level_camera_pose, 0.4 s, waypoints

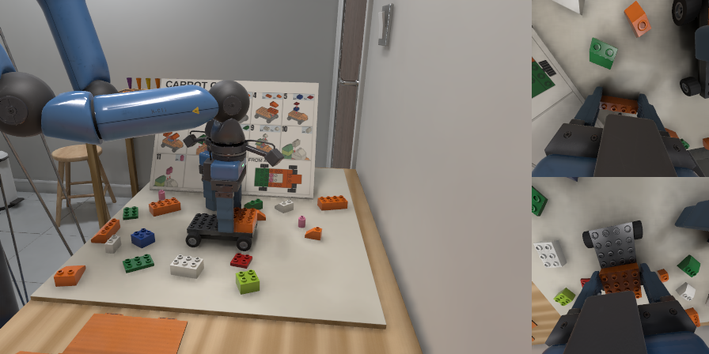R -65 339 665, 0 100 0, 11 0 99, 70. L -97 373 816, 0 100 0, -63 0 -77, 63. Base. Camera 396, 1 36 93, 100 -1 0
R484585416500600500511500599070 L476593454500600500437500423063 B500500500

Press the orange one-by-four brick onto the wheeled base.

R486569416 L471584449500600500414499449053
